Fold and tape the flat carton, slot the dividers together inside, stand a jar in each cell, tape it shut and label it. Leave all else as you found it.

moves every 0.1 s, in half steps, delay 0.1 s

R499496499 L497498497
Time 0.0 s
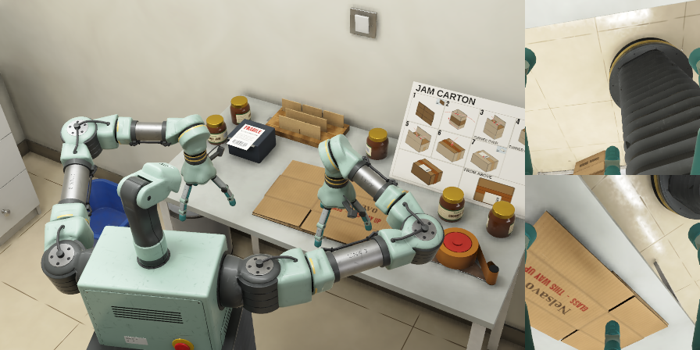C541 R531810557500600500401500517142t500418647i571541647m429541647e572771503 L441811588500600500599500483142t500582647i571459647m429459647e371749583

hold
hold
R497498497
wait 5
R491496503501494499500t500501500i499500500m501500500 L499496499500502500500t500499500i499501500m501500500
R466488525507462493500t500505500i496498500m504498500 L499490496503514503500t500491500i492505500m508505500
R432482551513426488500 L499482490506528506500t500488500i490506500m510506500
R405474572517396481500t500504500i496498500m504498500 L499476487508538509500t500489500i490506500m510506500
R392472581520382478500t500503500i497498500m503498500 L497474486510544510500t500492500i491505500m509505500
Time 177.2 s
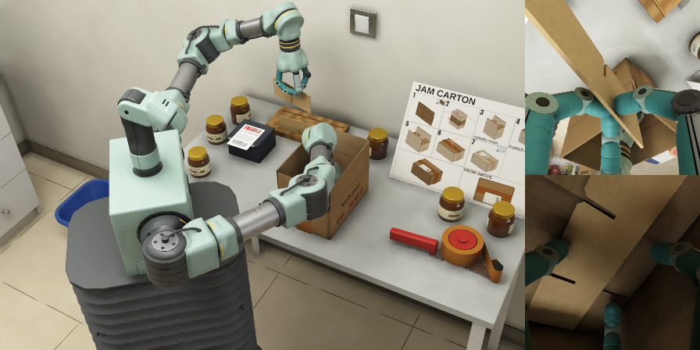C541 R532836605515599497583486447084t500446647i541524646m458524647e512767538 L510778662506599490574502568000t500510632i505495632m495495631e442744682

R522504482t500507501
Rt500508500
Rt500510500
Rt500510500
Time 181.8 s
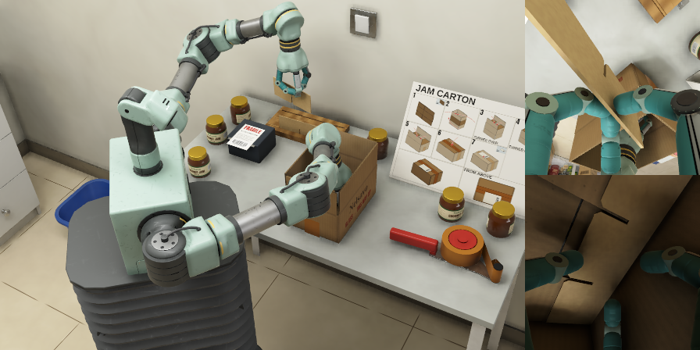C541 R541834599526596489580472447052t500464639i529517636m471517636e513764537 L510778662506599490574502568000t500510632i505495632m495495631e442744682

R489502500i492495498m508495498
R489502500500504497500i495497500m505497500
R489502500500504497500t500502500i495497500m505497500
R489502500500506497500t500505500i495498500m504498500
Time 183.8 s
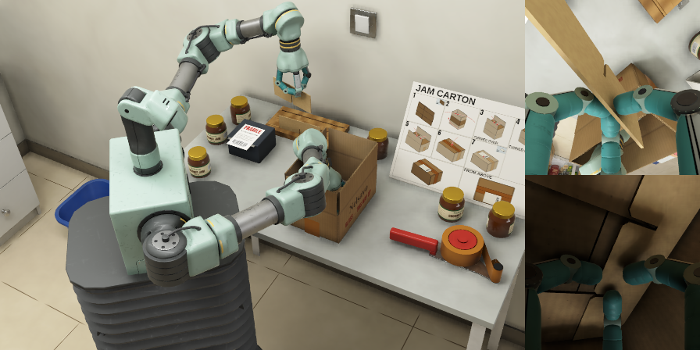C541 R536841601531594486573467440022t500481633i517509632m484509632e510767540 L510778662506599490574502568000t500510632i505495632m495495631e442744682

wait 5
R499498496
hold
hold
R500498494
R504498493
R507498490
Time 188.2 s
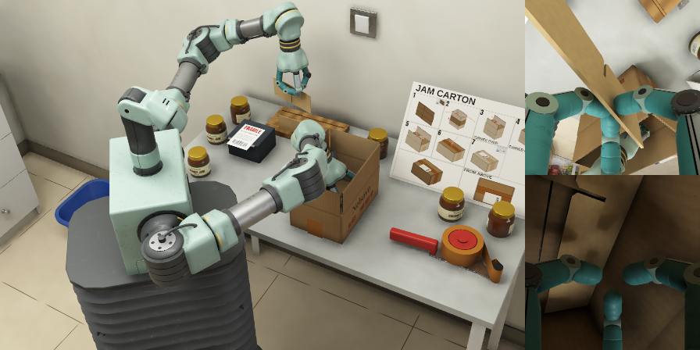C541 R543829596546586476565449443022t500481633i517509632m484509632e509757542 L510778662506599490574502568000t500510632i505495632m495495631e442744682

R496498498501496507500t500485505i518510510m482510510
R496498498503494509500t500482512i516509512m484509512
R494498497503494509500t500486512i512507511m488507511
R494498497504494507500
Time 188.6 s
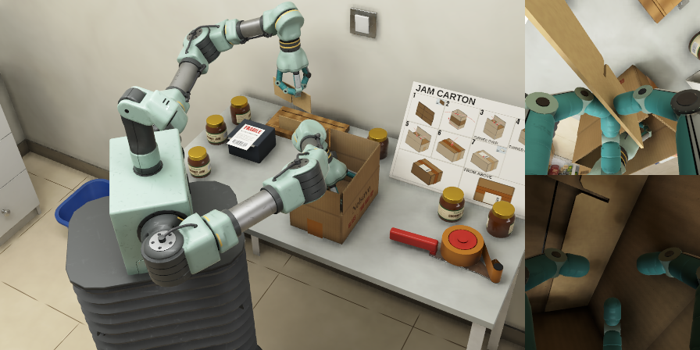C541 R543829596544587477568452445055t500466638i532518640m468518640e510757541 L510778662506599490574502568000t500510632i505495632m495495631e442744682

R494498497504496507500
R496498498504496507500i501501501
R496498498503496509500
R494498500501494507500
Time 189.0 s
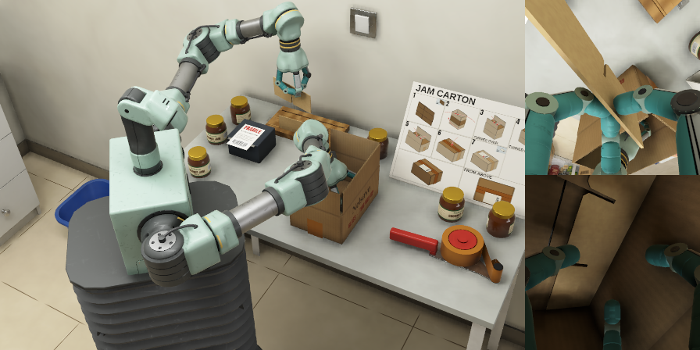C541 R542829596541589480571455446069t500457646i537521645m463521645e511757539 L510778662506599490574502568000t500510632i505495632m495495631e442744682

R494498497501494507500
R494498497501494507500e504516493
R494498497503496509500
R494498500503496509500
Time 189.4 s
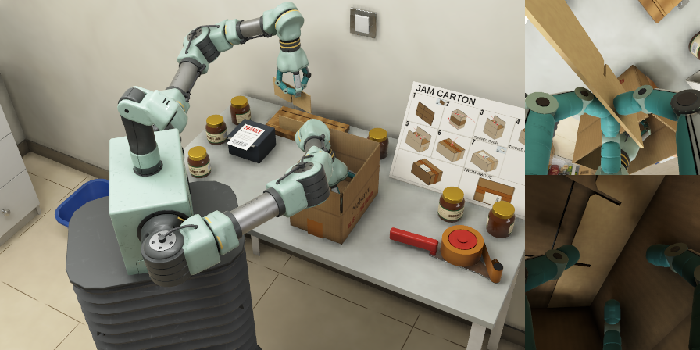C541 R542829596538591482574459447070t500457646i538522646m463521645e512758538 L510778662506599490574502568000t500510632i505495632m495495631e442744682

R496498498504496507500
R496498498504496507500
R497506497503496506500
R497516497
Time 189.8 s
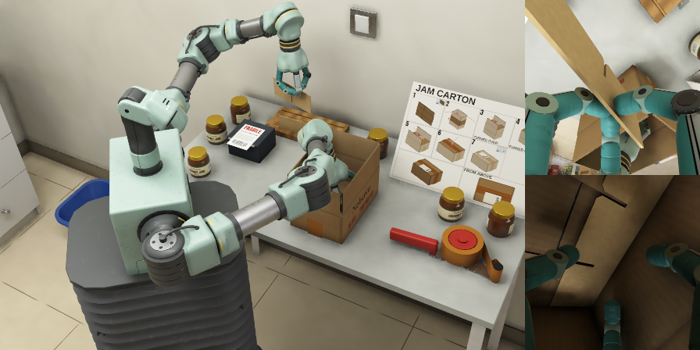C541 R541829596534593484577463449070t500457646i538522646m463521645e513759537 L510778662506599490574502568000t500510632i505495632m495495631e442744682

R499524496
R500526494501500501500
R502526496501500501500
R502526496
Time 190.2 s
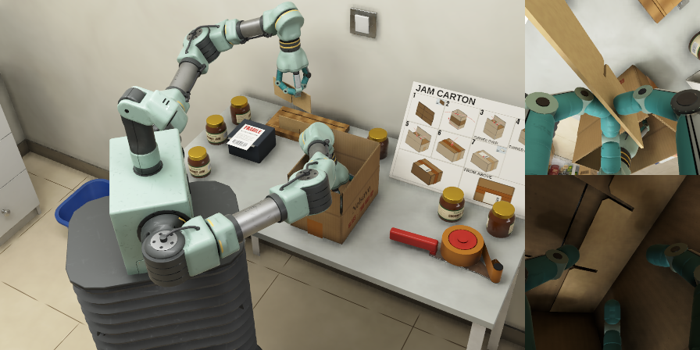C541 R541833596533593485579465449070t500457646i538522646m463521645e513762536 L510778662506599490574502568000t500510632i505495632m495495631e442744682

R500518497501500501500
hold
Rt500499500
R499502496
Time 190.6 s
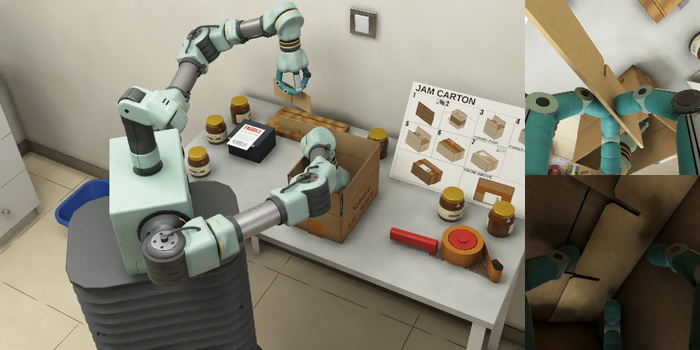C541 R541836596532594486579466449069t500458645i538522646m463521645e513764536 L510778662506599490574502568000t500510632i505495632m495495631e442744682

hold
Rt500498500
hold
R499498496t500497501
Rt500497501
R502496496
R502498496
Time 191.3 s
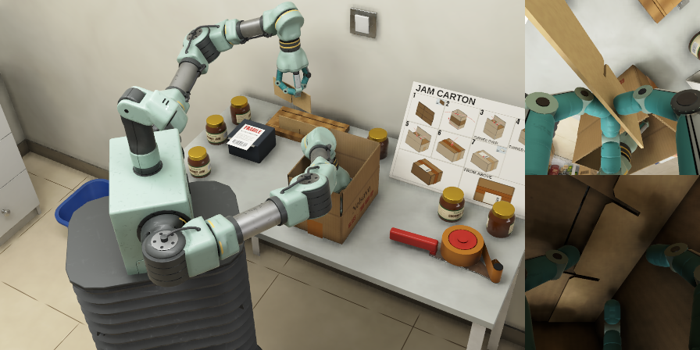C541 R541836596531594486579466449070t500458645i538522646m463521645e513764536 L510778662506599490574502568000t500510632i505495632m495495631e442744682

R503498494
R504498493
hold
hold
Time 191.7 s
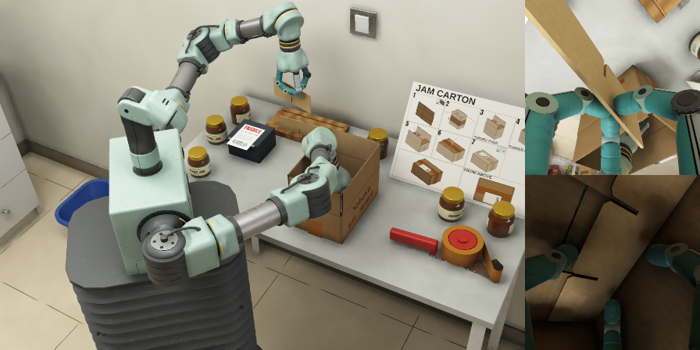C541 R542836596531594486579466449071t500456646i538522646m463521645e513764536 L510778662506599490574502568000t500510632i505495632m495495631e442744682

hold
Rt500504500i496498500m504498500
Rt500512498i487492497m513493497
R502498496t500520495i477487492m523487492
hold
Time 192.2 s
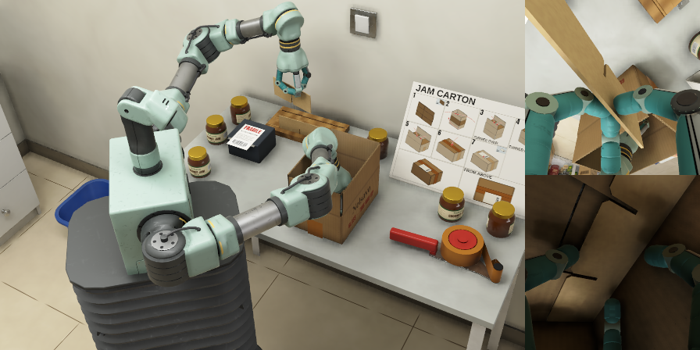C541 R542836596531594486579466449063t500459645i534519645m467519645e514764535 L510778662506599490574502568000t500510632i505495632m495495631e442744682

Rt500510496i488494495m511494495
Rt500507495i490494488m510494488
R499496496t500492496i513507495m487508495
R499496496t500483499i520511504m480511504
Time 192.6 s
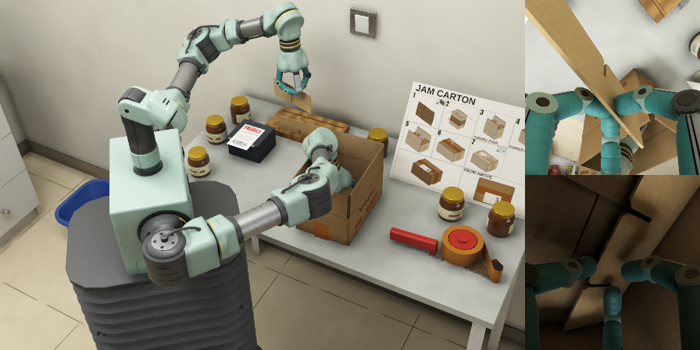C541 R543836595532594486579466449022t500476640i514508637m486508636e514764535 L510778662506599490574502568000t500510632i505495632m495495631e442744682

Rt500483503
Rt500491503
Rt500500501
Rm499501501
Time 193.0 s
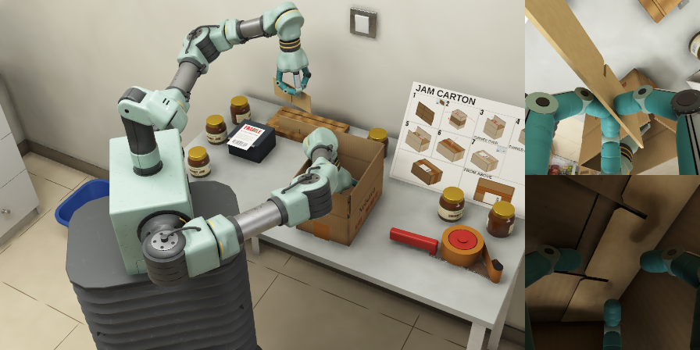C541 R543836595532594486579466449061t500460640i533519640m467518640e514764535 L510778662506599490574502568000t500510632i505495632m495495631e442744682

Rt500501500
Rt500500499
Rt500501498i498499498m502499498
hold
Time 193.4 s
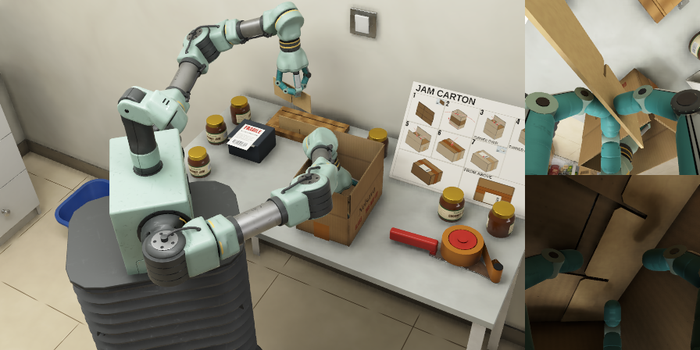C541 R543836595532594486579466449061t500462641i534519641m466519641e514764535 L510778662506599490574502568000t500510632i505495632m495495631e442744682

Rt500502498i497498496m503498496
R499496496t500503499i496498499m504498499
Rt500511496i486492495m514492495
Rt500501498i500500498m500500498
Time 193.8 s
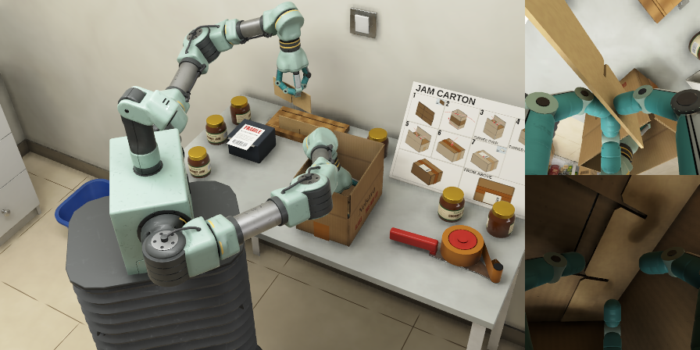C541 R543836595532594486579466449053t500465638i530517638m470517638e514764535 L510778662506599490574502568000t500510632i505495632m495495631e442744682

Rt500505499i492496496m508495496
R499496499t500495501i505503498m495503498
Rt500498498
R500496497t500498498
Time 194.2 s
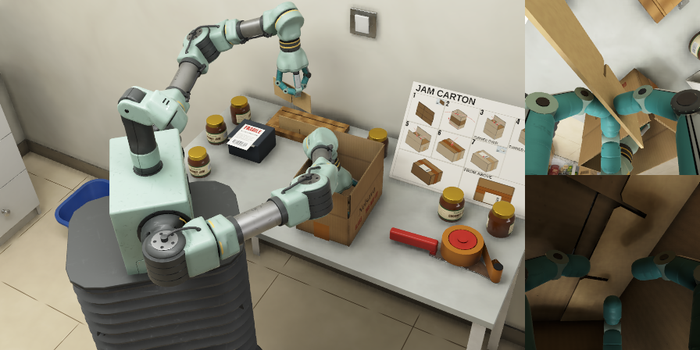C541 R543836595532594486579466449043t500468637i525514634m475514634e514764535 L510778662506599490574502568000t500510632i505495632m495495631e442744682

Rt500500498
R499496496
Rt500501499
Rt500504498i495497498m505497498
R499496496t500502499i499499499m502499499
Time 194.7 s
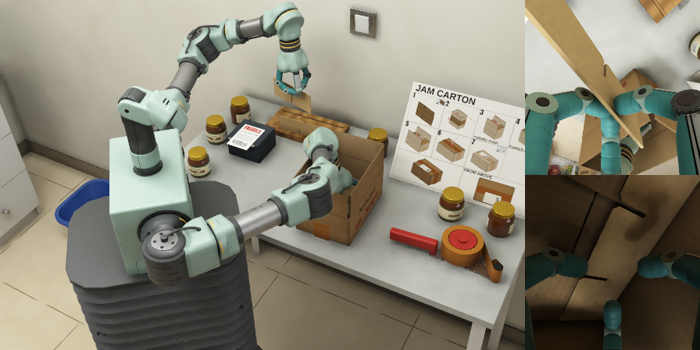C541 R543835595532594486579466449049t500468634i528516634m472516634e514764535 L510778662506599490574502568000t500510632i505495632m495495631e442744682

Rt500505498i493496497m507496497
R500494497t500501500i499500500m501500500
Rt500503499i492496497m508496497
Rt500512494i485491491m515491491
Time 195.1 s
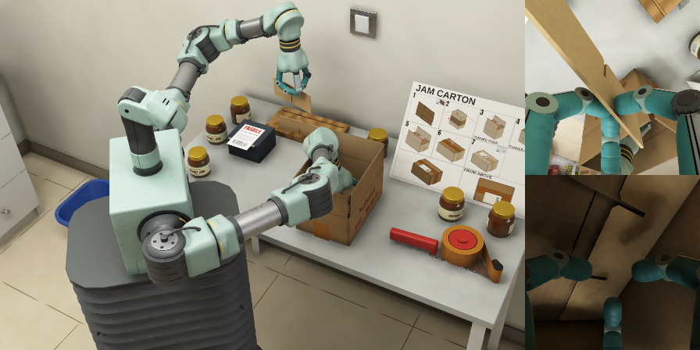C541 R543835595532594486579466449039t500472632i524514632m476514632e514763535 L510778662506599490574502568000t500510632i505495632m495495631e442744682

Rt500499500i502501501m498501501
hold
hold
hold
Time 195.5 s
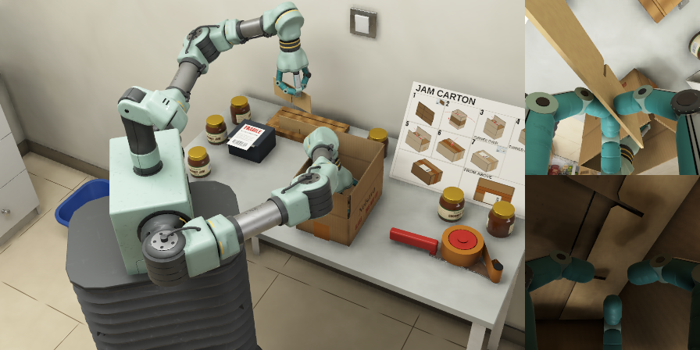C541 R543835595532594486579466449036t500472632i522513631m478513632e514763535 L510778662506599490574502568000t500510632i505495632m495495631e442744682

R500496497t500495502i507504504m493504504
R501494499500498500500t500492509i510506512m490506512
R501492499t500487513i510506511m490506511
R503490500501498499500i508505509m492505509
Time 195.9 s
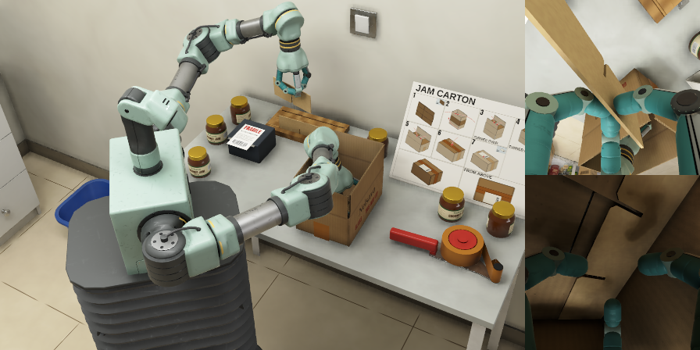C541 R544835595532594486579466449056t500465638i532518640m468518640e514763535 L510778662506599490574502568000t500510632i505495632m495495631e442744682

R503490500501498499500
R503492500500498497500t500496502
R503492500t500499499
R503492500500498497500t500500499
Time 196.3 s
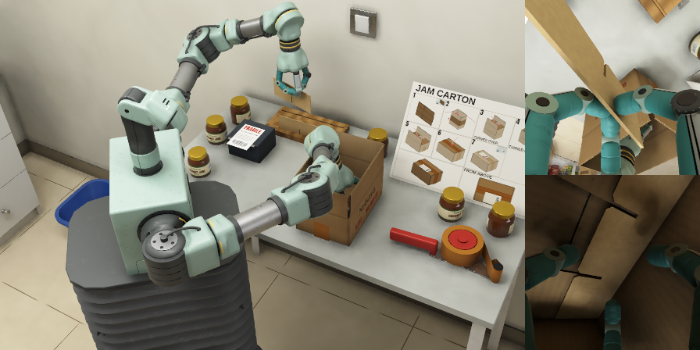C541 R544834595532594486579465450071t500456646i537522646m463522646e514763535 L510778662506599490574502568000t500510632i505495632m495495631e442744682

R503492500501496499500
R503492500
R503490500
R503490500501498499500
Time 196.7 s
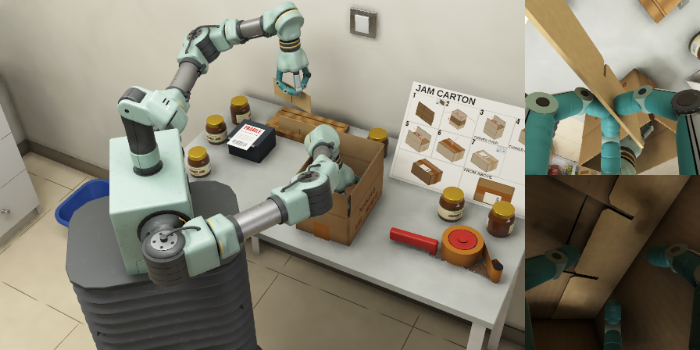C541 R545833596533593487580465451070t500457645i537522646m463522646e514762535 L510778662506599490574502568000t500510632i505495632m495495631e442744682

R503490500
R503494500500498497500
R501502499500498500500
R503510497
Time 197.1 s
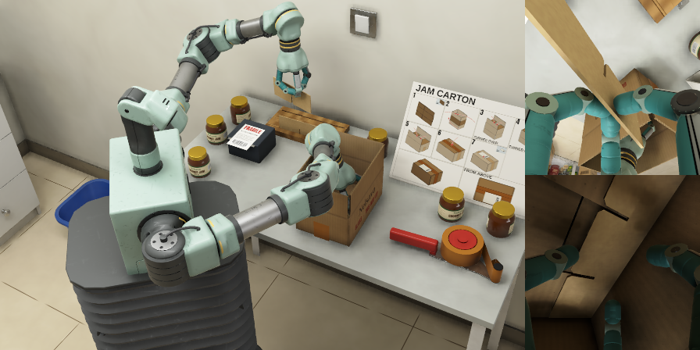C541 R546832596534593488580464452070t500457645i537522646m463522646e514762535 L510778662506599490574502568000t500510632i505495632m495495631e442744682

R502518496
R502520496501500501500
R500516494
R499508496501500501500
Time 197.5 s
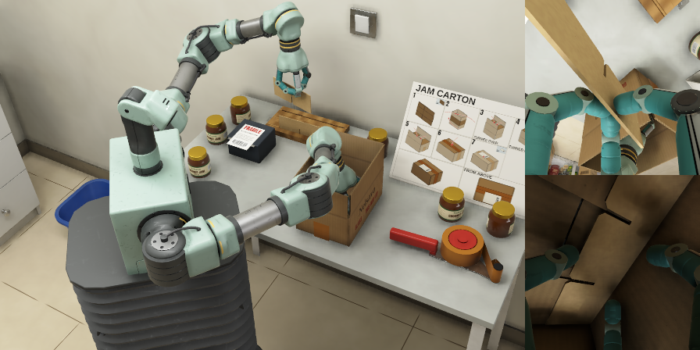C541 R546835596534593488581465452070t500457645i537522646m463522646e514763535 L510778662506599490574502568000t500510632i505495632m495495631e442744682

hold
hold
hold
R502498496
R503496494
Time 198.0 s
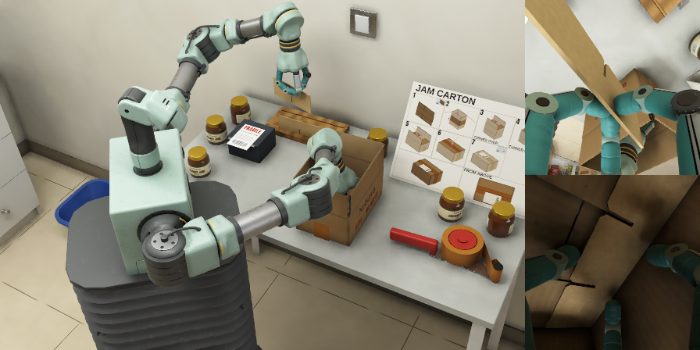C541 R546836596533594489581466452070t500458645i537522646m463522646e514764535 L510778662506599490574502568000t500510632i505495632m495495631e442744682

R504496493t500499501
R504496493
R503498494
R502498496t500503496i497498496m503498496
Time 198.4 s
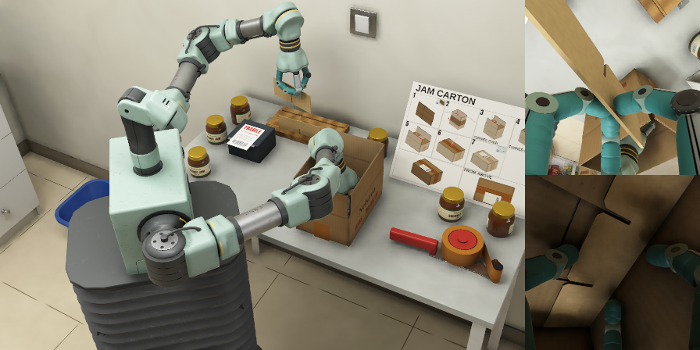C541 R547836596533594489581466452071t500457646i537522646m463522646e514764535 L510778662506599490574502568000t500510632i505495632m495495631e442744682

R502498496t500510498i488493497m512493497
R502496496t500520495i477486492m523486492
R500492497t500516496i482489494m518489494
Rt500506497i494496497m506496497
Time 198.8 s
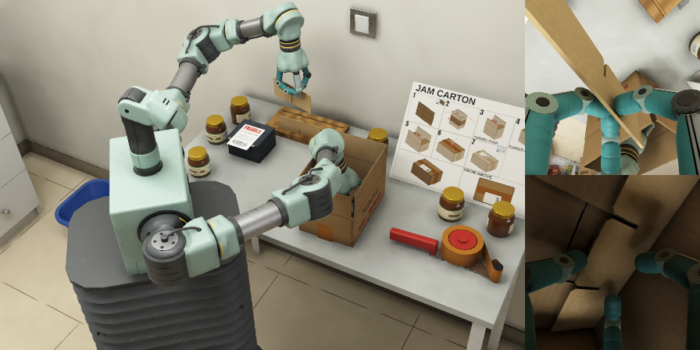C541 R548836595533594488581466452039t500470642i523513641m477513641e514764535 L510778662506599490574502568000t500510632i505495632m495495631e442744682

R499490496500500497500t500500497i497498492m503498492
R499490496499500496500t500492497i512507496m488507496
R500488494497500494500t500489499i514508501m486508501
R502488496497500494500t500491500
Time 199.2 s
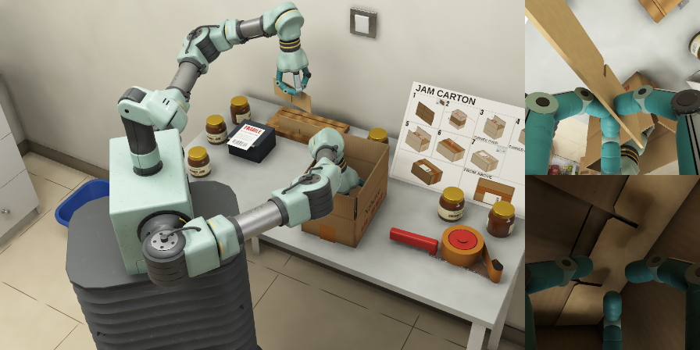C541 R548835595534593488580465452037t500470638i522512634m478512634e514763534 L510778662506599490574502568000t500510632i505495632m495495631e442744682

R500486497496500493500
R500488497496500493500
R500488497496500493500
R499490496497500494500
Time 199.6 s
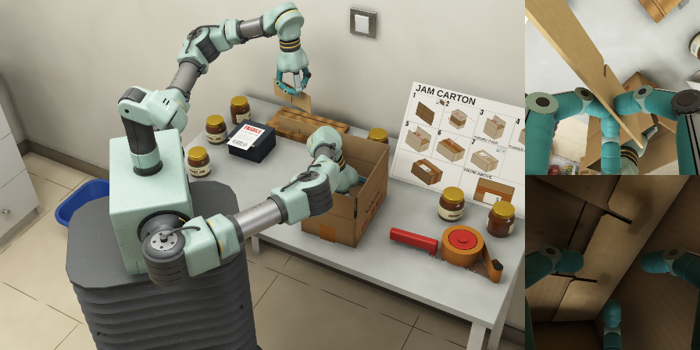C541 R549833595537592486579461453058t500463639i532518638m468518638e514762535 L510778662506599490574502568000t500510632i505495632m495495631e442744682

hold
hold
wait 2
R497498497t500506495i493496494m507496494
R494500497501502501500t500512494i490494494m510494494
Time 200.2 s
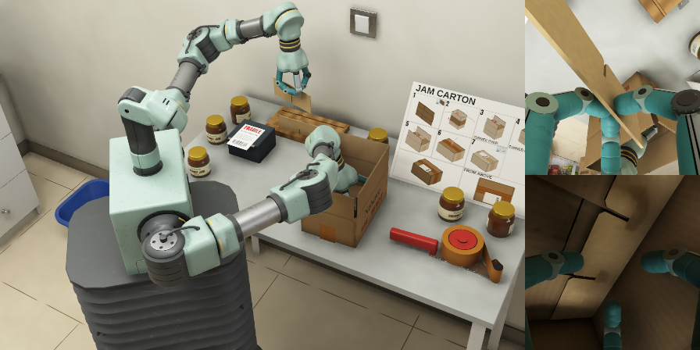C541 R549832595539591485578459453058t500463639i532518638m468518638e513761536 L510778662506599490574502568000t500510632i505495632m495495631e442744682

R493502498503502503500i490494495m510495495
R492504497i492496498m508496498
R492504497503502503500t500503499
R493506496503502503500i495498500m504497500
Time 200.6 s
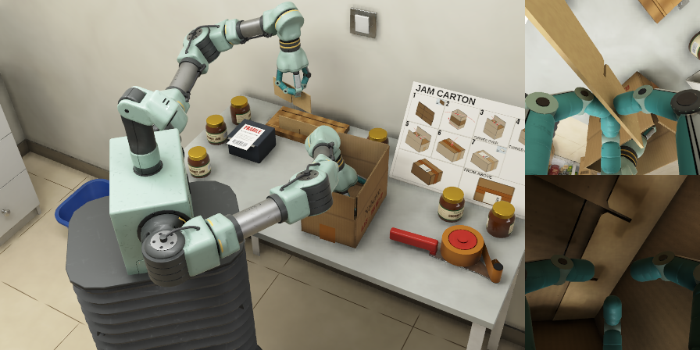C541 R548833595538591486578460452035t500474633i522512633m478513633e514762536 L510778662506599490574502568000t500510632i505495632m495495631e442744682

R493504496504502504500t500503500i496498500m504498500
R493506496503502506500t500505500m503498500
R492504497503502506500t500505499i498498498m503498498
R492504497t500510495i490494493m510494493
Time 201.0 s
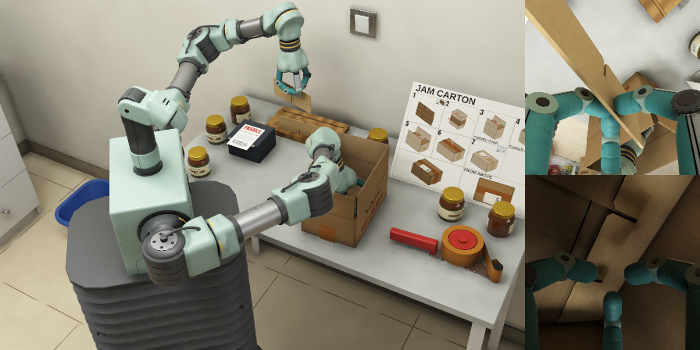C541 R547834595536592487579462451025t500477633i517510633m483510633e514762535 L510778662506599490574502568000t500510632i505495632m495495631e442744682

R492504497503502503500t500501499i498498499m503498499
R493504496503502503500t500505497i491495495m509495495
R493504496503502503500t500497503i505503504m495503504
R493504496503502503500
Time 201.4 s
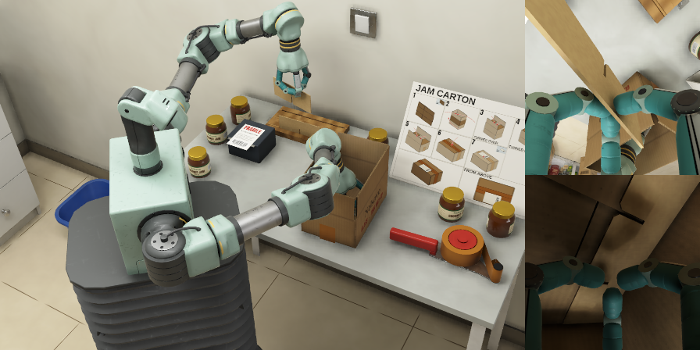C541 R546835595534593487579465450013t500483630i512507629m489506629e514763534 L510778662506599490574502568000t500510632i505495632m495495631e442744682

R492504497504502504500
R493504498
R494510497503502503500
R496516498
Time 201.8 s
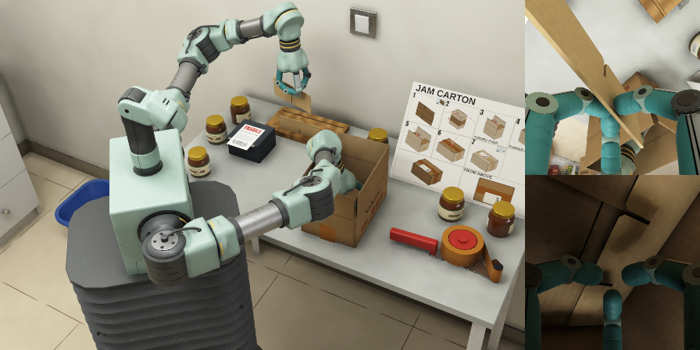C541 R545837595532594488579467448021t500481632i516509632m484509632e515764533 L510778662506599490574502568000t500510632i505495632m495495631e442744682

R497520497501500501500
R497522497501500501500
hold
R499508496
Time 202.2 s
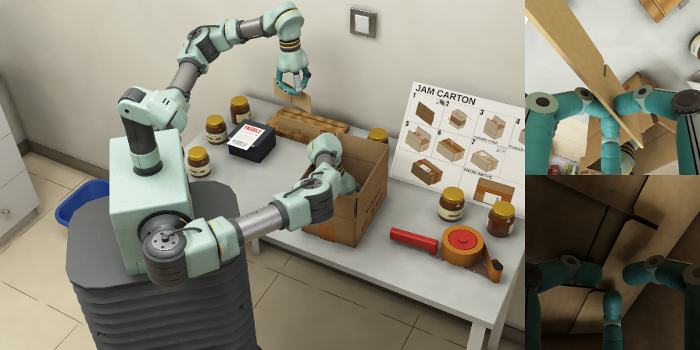C541 R545840595531595489579468448021t500481633i516509632m484509632e515766533 L510778662506599490574502568000t500510632i505495632m495495631e442744682

hold
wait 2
R500498497
R502498496499500499500
R503498494
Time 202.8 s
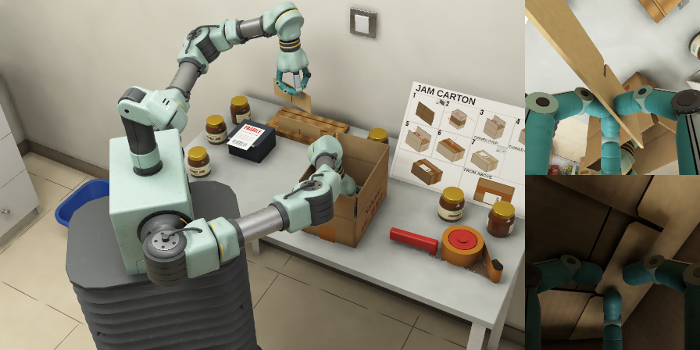C541 R545841594530595489579469448021t500481633i516509632m484509632e515767533 L510778662506599490574502568000t500510632i505495632m495495631e442744682

R503498492
R502498490
R500498489
R497498489
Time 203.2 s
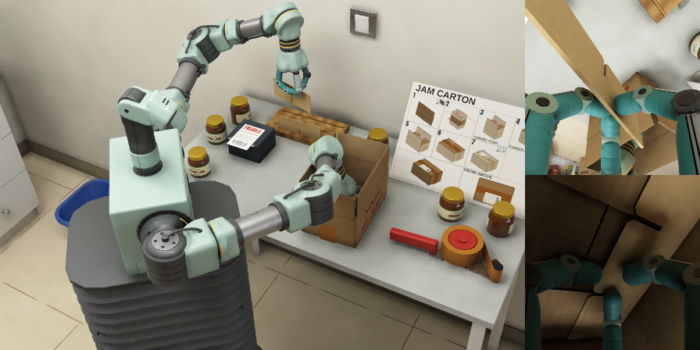C541 R546841594531594489579468448021t500481633i516509632m484509632e515767533 L510778662506599490574502568000t500510632i505495632m495495631e442744682

R497498489
hold
hold
R500494494
